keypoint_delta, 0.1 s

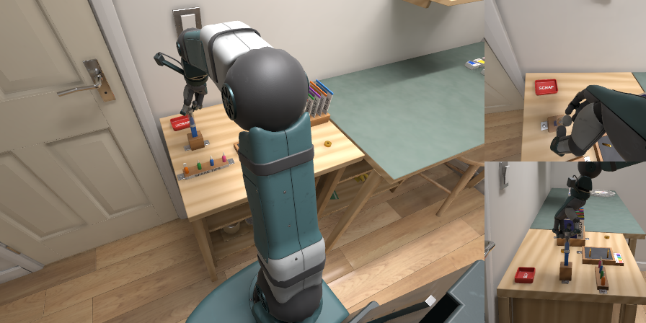R -168 463 603, -35 88 -32, 27 42 87, 15, tips 17 26 106, 18 68 107, 6 44 74. Camera 1424, 0 75 66, 100 0 0

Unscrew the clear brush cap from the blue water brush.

R500500500501502504499498496t500501500i500496501m500500500
